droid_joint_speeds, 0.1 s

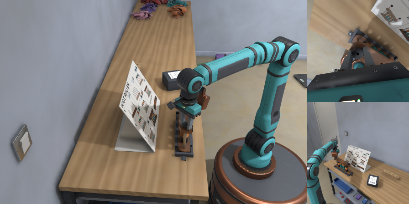R joints -53 -2 96 0 86 169, 407 462 1018, 0 0 -100, 90 -44 0, 31. Base. Camera 178 1403 1824, 31 -75 -58, -93 -38 0

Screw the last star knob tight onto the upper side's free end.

[-0.01, 0.01, 0.00, -0.01, 0.00, 0.02, 0.61, 0.000, 0.000, 0.00]
